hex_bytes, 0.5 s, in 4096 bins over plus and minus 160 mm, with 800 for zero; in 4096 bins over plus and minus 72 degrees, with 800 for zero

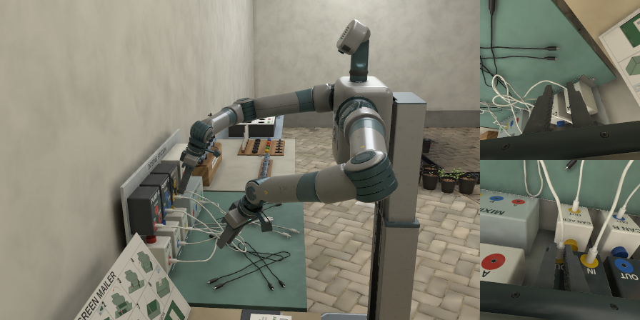R -253 675 1698, -36 93 5, -11 1 -99, 13. L -68 690 1283, -44 81 38, -66 0 -75, 25. Base. Camera 887, -1 31 95, 100 3 0

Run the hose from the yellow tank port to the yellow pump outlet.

8EA8097AB7FC8327FEFF97F7812819800800800CD1811802801
